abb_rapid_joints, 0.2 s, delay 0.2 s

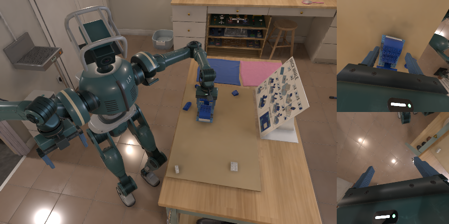R joints -5 127 34 101 -47 105 -150, 339 -340 378, 0 0 -100, 0 100 0, 110. L joints 80 83 -75 121 -88 95 -16, 354 367 123, 1 0 -100, -81 -59 -1, 72. Torso joints 390. Base. Camera 913 -365 1008, -54 45 -71, 68 74 -5
T_ROB_R: MoveAbsJ [-5.1,126.7,34.2,101.1,-47.3,104.7,-150.0], vmax, fine, tool0;
T_ROB_R: g_MoveTo 110.0;
T_ROB_L: MoveAbsJ [80.4,83.3,-74.6,121.3,-88.1,95.4,-16.1], vmax, fine, tool0;
T_ROB_L: g_MoveTo 71.6;
Set_torso [389.8];
Set_base [0.0,0.0,0.0];

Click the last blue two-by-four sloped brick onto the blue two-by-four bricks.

T_ROB_R: MoveAbsJ [-5.2,126.5,34.0,100.9,-47.5,104.7,-150.3], vmax, fine, tool0;
T_ROB_L: MoveAbsJ [80.6,82.9,-74.5,121.2,-88.1,95.8,-15.7], vmax, fine, tool0;
Set_base [2.4,-4.3,0.0];
